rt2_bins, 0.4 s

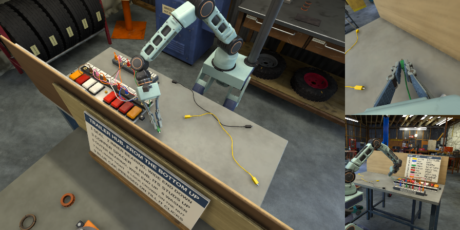R 643 -51 64, 43 63 -64, 85 -53 5, 11. Base. Camera 1034 275 836, -50 -31 -81, -56 83 3

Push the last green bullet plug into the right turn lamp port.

0 119 94 192 85 116 165 255 128 128 128
